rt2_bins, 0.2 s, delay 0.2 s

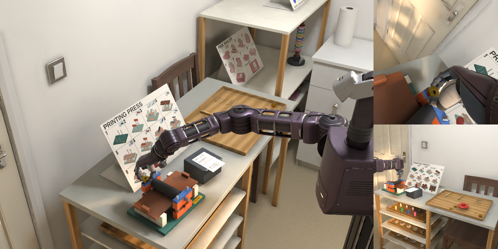R 694 -204 121, -1 1 -100, 98 -20 -1, 19, tips 12 24 104, 20 55 105, 6 57 105, -9 36 47, -18 35 43. Base. Camera 476 991 1153, 5 -83 -55, -100 -6 0

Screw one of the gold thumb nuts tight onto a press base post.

0 128 127 128 128 128 128 184 128 125 129 128 130 128 128 130 128 128 128 128 128 128 128 128 128 128
